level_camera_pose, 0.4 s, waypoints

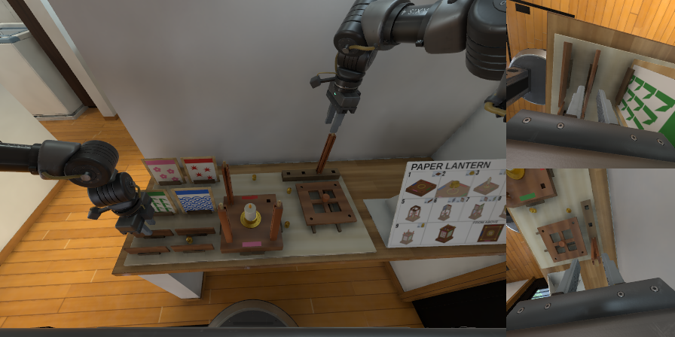R 254 363 520, -1 100 0, -5 0 100, 40. L -340 574 266, 0 100 0, -4 0 100, 24. Base. Head 0 48. Camera 656, -1 74 67, 100 1 0
R564591380499600500495500600040 L415644316500600500496500600024 B500500500 E500500

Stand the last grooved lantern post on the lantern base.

R569597382500600500495500600040 L414644316500600500496500600024
